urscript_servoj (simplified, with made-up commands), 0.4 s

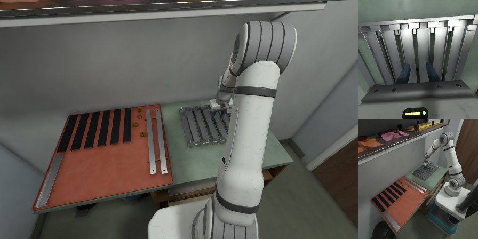R joints 21 31 109 2 36 -22, 549 -178 903, 7 0 -100, 0 100 0, 42. Torso joints 488. Base. Camera 2 135 1519, 67 -13 -73, -19 -98 0
servoj([0.3582, 0.5347, 1.9023, 0.0363, 0.6343, -0.3877])
rq_move(157)
set_torso([0.488])
set_base([0.000, 0.000, 0.0000])

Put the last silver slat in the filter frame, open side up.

servoj([0.1498, 0.4576, 2.0478, 0.0123, 0.5715, -0.1609])
